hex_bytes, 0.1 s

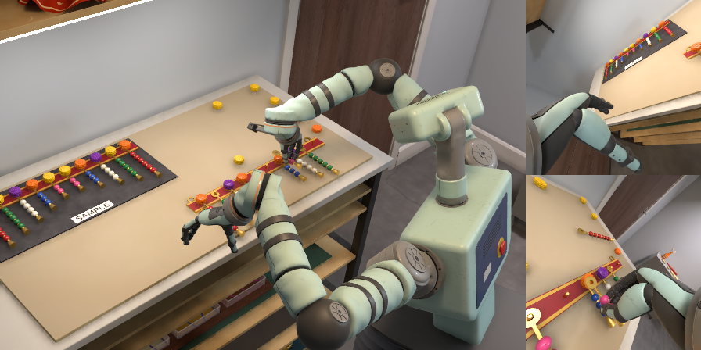R 174 1160 1582, 1 100 0, 54 -1 84, 10, tips 13 28 105, 17 52 105, 3 50 106. L -14 1046 1110, 0 100 0, 97 0 -25, 81, tips 13 10 103, 18 -89 104, 3 -90 105. Base. Camera 1227, 5 61 79, 100 -9 0

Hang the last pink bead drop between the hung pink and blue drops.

82779A83D7F5800883FFF800800800800800800800800800800800800800800800000800800800800800800800800800800800800
